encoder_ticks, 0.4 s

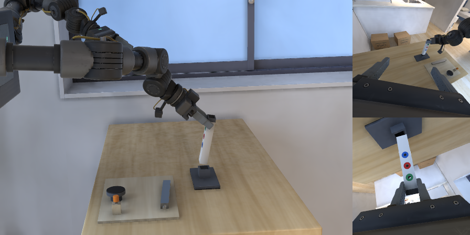R joints 86 -4 -97 63 -51 -39 -31, 730 58 948, 73 12 -67, -1 99 17, 29. L joints 25 108 -23 143 -23 -11 -74, 450 368 1142, 77 -38 -51, -48 -87 -8, 110. Torso joints 737. Base. Camera 588 -1518 1367, 3 97 -25, 100 -4 -3
3021,2004,940,2762,1472,1602,1695,29,2328,3277,1789,3670,1782,1924,1203,110,737,0,0,2048

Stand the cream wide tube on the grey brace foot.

3016,2003,937,2760,1480,1601,1693,0,2329,3277,1788,3670,1782,1924,1203,110,737,0,0,2048
